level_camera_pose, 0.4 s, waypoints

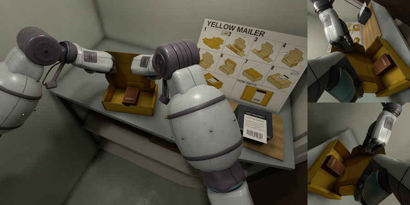R -15 439 452, 22 82 53, -91 -2 41, 0, tips 21 46 151, 25 67 151, 9 57 77. L -193 441 482, -3 82 57, -100 1 -7, 0, tips 22 -47 151, 26 -65 151, 9 -56 80. Base. Camera 1463, -1 81 59, 100 1 0
R496610363522582553409498541000t500500500i500500500m500500500 L452610371497582557400501493000t500500500i500500500m500500500 B500500500

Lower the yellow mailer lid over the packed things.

R493616356520574564409490540000t502510497i501493498 L452617363503574567401510494000t502481493i502515494m500500499
